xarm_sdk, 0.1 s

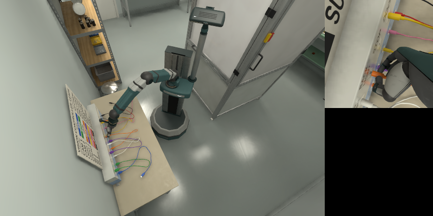R 740 -330 144, 84 7 -53, -46 -43 -78, 0, tips 14 37 106, 18 60 108, 6 45 62. Base. Camera 1023 223 1283, -51 -17 -84, -32 95 1
arm.set_servo_cartesian([740.4, -329.5, 143.8, -124.5, -19.4, -72.2])
arm.set_gripper_position(0)
arm.move_thumb(14.3, 37.4, 105.8)
arm.move_index(18.1, 60.0, 107.9)
arm.move_middle(6.4, 44.8, 62.4)
base.move(0.0, 0.0, 0.0)

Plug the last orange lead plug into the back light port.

arm.set_servo_cartesian([741.9, -329.9, 143.4, -124.5, -19.5, -72.3])
arm.set_gripper_position(56)
arm.move_thumb(14.3, 32.4, 105.8)
arm.move_index(17.1, 65.0, 107.9)
arm.move_middle(6.4, 44.8, 62.5)
